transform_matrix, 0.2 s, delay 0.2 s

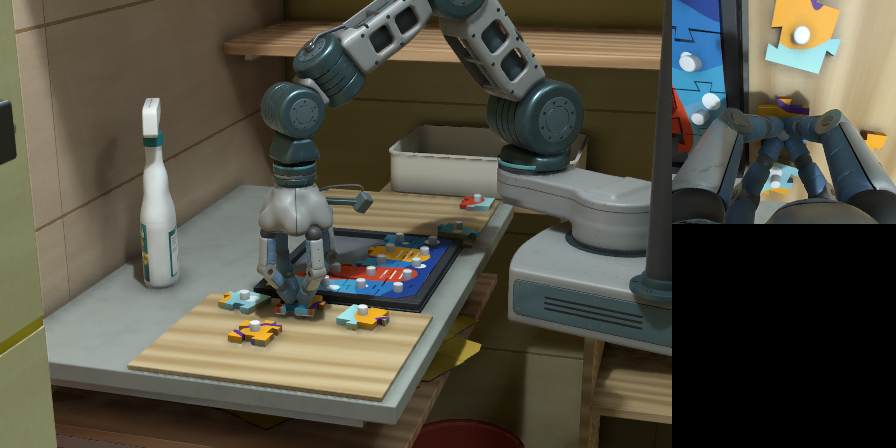R 417 315 43, -1 0 -100, 40 92 0, 9, tips 0 -14 156, 14 0 157, 0 14 157, -14 0 157. Base. Camera -466 1528 614, 53 -79 -30, -83 -55 -2
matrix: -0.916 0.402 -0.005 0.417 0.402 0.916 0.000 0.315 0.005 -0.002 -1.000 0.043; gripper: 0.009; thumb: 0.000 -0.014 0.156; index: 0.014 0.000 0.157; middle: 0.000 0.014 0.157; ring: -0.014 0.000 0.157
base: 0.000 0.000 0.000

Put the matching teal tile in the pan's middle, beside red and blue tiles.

matrix: -0.971 0.238 -0.003 0.421 0.238 0.971 -0.004 0.292 0.002 -0.005 -1.000 0.069; gripper: 0.000; thumb: 0.000 -0.009 0.153; index: 0.002 0.000 0.151; middle: 0.000 0.003 0.151; ring: -0.002 0.000 0.151
